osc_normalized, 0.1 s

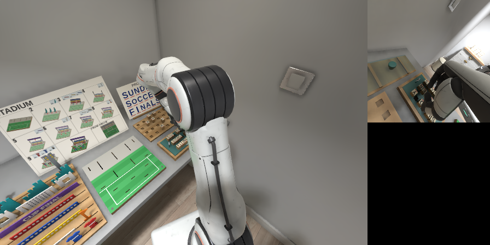R 530 -81 70, -1 0 -100, -70 -72 1, 4, tips 25 48 155, 25 86 157, 9 61 104, -14 56 91, -31 56 81. Camera 17 125 637, 66 -27 -70, -38 -92 0

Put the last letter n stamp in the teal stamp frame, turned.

[0.053, 0.060, 0.003, -0.003, 0.001, 0.117, 0.94, 0.000, 0.000, 0.000, 0.000, 0.000, 0.000, 0.000, 0.000, 0.000, 0.000, 0.000, 0.000, 0.000, 0.000, 0.008]
